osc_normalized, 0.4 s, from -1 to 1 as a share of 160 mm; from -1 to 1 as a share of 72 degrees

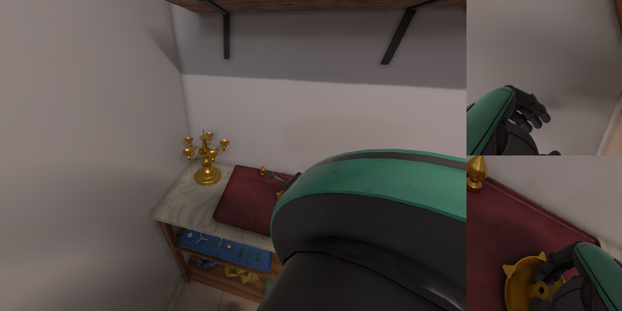R 212 -595 27, 0 0 -100, 18 -98 0, 16, tips 16 31 124, 25 62 125, 6 63 126, -10 40 59, -21 40 53. L 268 230 -13, -3 4 -100, -100 5 3, 39, tips 15 -20 124, 21 -74 125, 4 -74 126, -12 -75 122, -28 -76 109. Base. Head -46 34. Camera 70 -63 603, 57 -59 -57, -72 -70 1

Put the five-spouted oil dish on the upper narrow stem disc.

[0.003, -0.002, 0.261, 0.000, 0.000, 0.000, 0.97, 0.003, 0.023, -0.011, -0.008, -0.010, -0.005, 0.002, -0.013, -0.004, 0.000, 0.000, 0.000, -0.003, 0.007, -0.008, 0.000, 0.000, 0.000, 0.000, 0.000, 0.000, 0.19, 0.000, 0.000, 0.000, 0.000, 0.000, 0.000, 0.000, 0.000, 0.000, 0.000, 0.000, 0.000, 0.000, 0.000, 0.000, 0.000, 0.000, 0.000, 0.000, 0.000]
